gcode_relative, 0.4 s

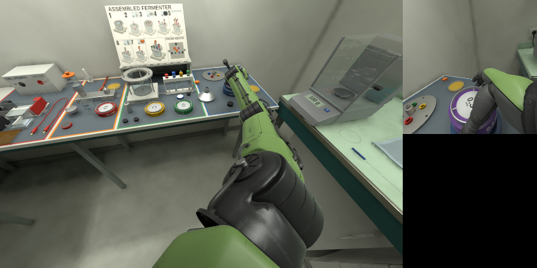R 483 -829 88, 58 -41 -70, -44 -88 14, 96, tips 8 -20 119, 21 116 118, 4 103 123, -14 99 121. Base. Camera 101 -60 517, 43 -50 -75, -76 -65 0

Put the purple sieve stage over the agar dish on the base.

G91 G1 X-0.3 Y0.6 Z-11.9 A0.0 B-0.1 C0.9 S96.0
